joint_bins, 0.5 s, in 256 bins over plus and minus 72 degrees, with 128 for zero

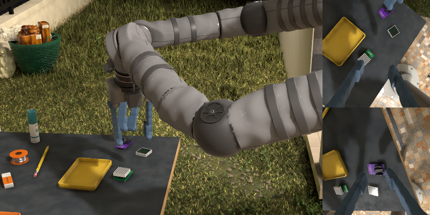R joints 71 35 -74 57 -112 86 5, 689 -244 855, 10 37 -92, -21 -90 -38, 42. L joints 67 6 -59 70 100 -111 28, 621 -49 920, 7 -26 -96, -88 -47 7, 55. Camera 318 1088 1461, 18 -91 -37, -98 -19 -3

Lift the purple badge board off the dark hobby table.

118 134 140 125 151 120 51 86 126 124 129 121 122 135 111 106
